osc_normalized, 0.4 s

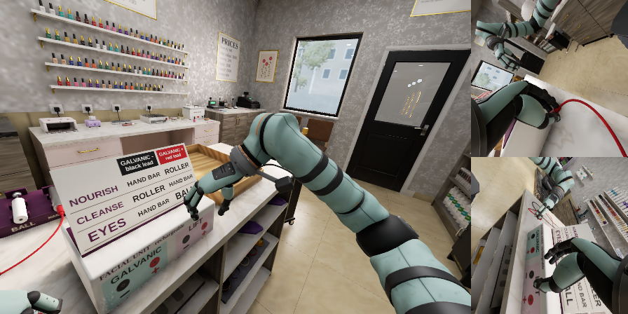R 519 -111 1042, 17 5 -98, 7 100 6, 39, tips 12 13 105, 20 65 105, 5 65 105. L 438 140 956, 24 -10 -97, -21 97 -15, 5, tips 12 -30 104, 22 -46 105, 6 -49 106. Base. Camera 233 -34 1281, 86 -37 -36, -36 -93 10

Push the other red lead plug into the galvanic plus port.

[0.107, 0.059, -0.003, -0.087, 0.099, 0.277, 0.03, 0.000, 0.000, 0.000, 0.000, 0.000, 0.000, 0.000, 0.000, 0.000, -0.139, -0.511, -0.006, -0.083, 0.058, 0.241, 1.00, 0.000, 0.000, 0.000, 0.000, 0.000, 0.000, 0.000, 0.000, 0.000, 0.000, 0.000, 0.000]
